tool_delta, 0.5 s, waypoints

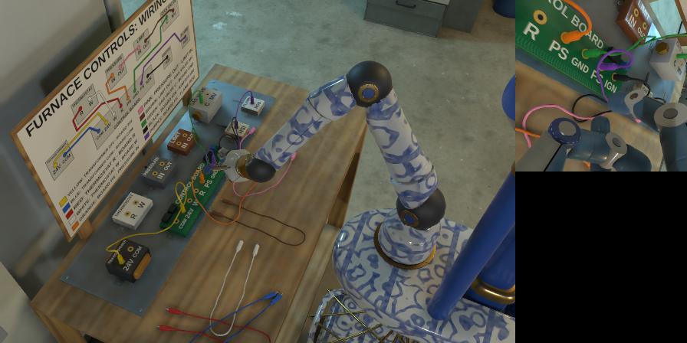R -81 1106 932, -38 69 62, 38 -49 78, 24, tips 0 28 102, 14 8 147, -14 7 146. Base. Camera 2071, 1 77 63, 100 -1 0

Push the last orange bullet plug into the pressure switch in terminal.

R470522493478482593499t500500499i500500500m500500500
